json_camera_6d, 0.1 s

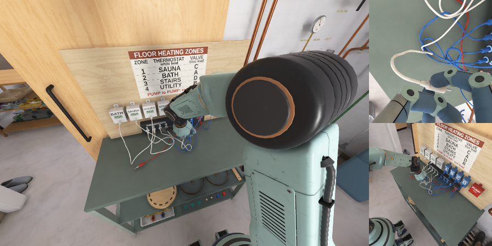R 5 73 681, 14 50 85, 37 -83 42, 18, tips 0 28 100, 11 2 133, -11 3 133. Base. Camera 684, 0 -75 -66
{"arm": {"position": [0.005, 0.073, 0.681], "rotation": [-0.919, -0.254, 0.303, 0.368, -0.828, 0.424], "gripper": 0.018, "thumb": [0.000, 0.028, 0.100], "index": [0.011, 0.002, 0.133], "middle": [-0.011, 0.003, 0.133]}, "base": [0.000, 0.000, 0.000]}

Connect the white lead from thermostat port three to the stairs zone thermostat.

{"arm": {"position": [-0.030, 0.049, 0.697], "rotation": [-0.971, -0.158, 0.178, 0.224, -0.862, 0.455], "gripper": 0.004, "thumb": [0.000, 0.028, 0.100], "index": [0.002, 0.001, 0.129], "middle": [-0.001, 0.002, 0.127]}, "base": [0.000, 0.000, 0.000]}
